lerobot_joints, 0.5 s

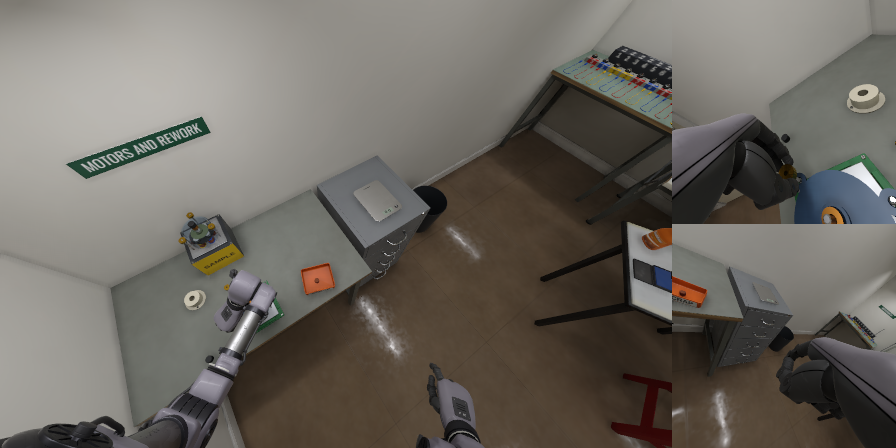R joints -44 -8 134 -2 -53 -7, 231 -251 246, 0 -1 -100, 100 0 0, 0, tips 32 78 94, 26 110 121, 5 41 64, -11 37 59, -27 36 54. L joints -8 8 86 -11 -110 148, 237 400 132, 0 0 -100, 87 -50 0, 17, tips 16 -29 124, 22 -61 126, 5 -61 125, -12 -43 56, -28 -40 51. Torso joints 702. Base. Camera 223 21 1019, 47 15 -87, 31 -95 0
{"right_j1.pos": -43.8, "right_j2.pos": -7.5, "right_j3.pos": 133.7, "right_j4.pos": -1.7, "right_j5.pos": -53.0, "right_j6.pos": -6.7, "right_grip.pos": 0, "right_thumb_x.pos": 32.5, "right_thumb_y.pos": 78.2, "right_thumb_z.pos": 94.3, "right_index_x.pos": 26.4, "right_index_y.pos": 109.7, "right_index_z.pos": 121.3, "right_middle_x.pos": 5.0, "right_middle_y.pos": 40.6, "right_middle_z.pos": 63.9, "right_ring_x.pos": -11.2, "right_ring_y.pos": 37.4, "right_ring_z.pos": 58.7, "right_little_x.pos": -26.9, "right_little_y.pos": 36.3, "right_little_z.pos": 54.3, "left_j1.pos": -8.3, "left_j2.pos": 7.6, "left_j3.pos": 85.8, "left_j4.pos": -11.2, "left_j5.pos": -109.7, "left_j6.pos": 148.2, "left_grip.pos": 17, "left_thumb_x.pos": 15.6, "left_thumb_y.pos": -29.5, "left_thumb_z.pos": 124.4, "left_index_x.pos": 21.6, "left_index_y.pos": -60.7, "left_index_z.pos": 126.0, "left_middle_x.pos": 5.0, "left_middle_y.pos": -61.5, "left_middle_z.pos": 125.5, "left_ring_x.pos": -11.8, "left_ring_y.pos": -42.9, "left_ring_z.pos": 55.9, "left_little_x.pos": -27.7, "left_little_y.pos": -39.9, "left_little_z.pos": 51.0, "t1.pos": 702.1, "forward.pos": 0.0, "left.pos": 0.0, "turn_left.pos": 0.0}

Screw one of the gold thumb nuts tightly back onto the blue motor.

{"right_j1.pos": -43.8, "right_j2.pos": -7.5, "right_j3.pos": 133.7, "right_j4.pos": -1.7, "right_j5.pos": -53.0, "right_j6.pos": -6.7, "right_grip.pos": 0, "right_thumb_x.pos": 32.4, "right_thumb_y.pos": 78.1, "right_thumb_z.pos": 94.3, "right_index_x.pos": 26.8, "right_index_y.pos": 109.8, "right_index_z.pos": 121.3, "right_middle_x.pos": 5.0, "right_middle_y.pos": 40.1, "right_middle_z.pos": 64.1, "right_ring_x.pos": -11.1, "right_ring_y.pos": 37.9, "right_ring_z.pos": 58.4, "right_little_x.pos": -26.6, "right_little_y.pos": 36.3, "right_little_z.pos": 54.2, "left_j1.pos": -7.4, "left_j2.pos": 7.2, "left_j3.pos": 81.1, "left_j4.pos": -11.4, "left_j5.pos": -105.8, "left_j6.pos": 149.0, "left_grip.pos": 2, "left_thumb_x.pos": 17.3, "left_thumb_y.pos": -45.8, "left_thumb_z.pos": 119.4, "left_index_x.pos": 20.6, "left_index_y.pos": -50.3, "left_index_z.pos": 122.7, "left_middle_x.pos": 5.0, "left_middle_y.pos": -53.6, "left_middle_z.pos": 122.5, "left_ring_x.pos": -11.7, "left_ring_y.pos": -43.0, "left_ring_z.pos": 55.9, "left_little_x.pos": -27.4, "left_little_y.pos": -39.6, "left_little_z.pos": 51.6, "t1.pos": 702.2, "forward.pos": 0.0, "left.pos": 0.0, "turn_left.pos": 0.0}
